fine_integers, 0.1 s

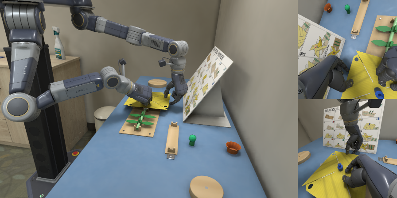R 466 -25 827, -5 67 -74, 100 8 1, 1, tips 15 35 124, 16 60 126, 7 43 74, -9 40 66, -22 39 59. L 580 0 826, -44 32 -84, -68 50 54, 14, tips 15 -26 124, 15 -67 125, 6 -43 74, -10 -40 66, -22 -39 60. Base. Camera 617 -838 1182, -14 91 -39, 99 17 3
46600,-2482,82746,-17089,-18556,-6683,130,1500,3520,12422,1561,5952,12559,652,4348,7389,-943,3998,6552,-2154,3913,5904,58024,-40,82575,12590,-24864,-7305,1405,1481,-2621,12428,1508,-6725,12518,631,-4326,7420,-955,-4044,6621,-2162,-3920,5972,0,0,0

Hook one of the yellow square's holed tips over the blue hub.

46535,-2441,82341,-17127,-18588,-6565,1036,1344,2867,12578,1458,6355,12659,645,4377,7360,-943,3999,6559,-2140,3913,5915,57139,-104,82303,12586,-24860,-7314,1390,1442,-2652,12466,1480,-6766,12521,624,-4320,7423,-955,-4047,6635,-2141,-3924,5999,-1,2,1
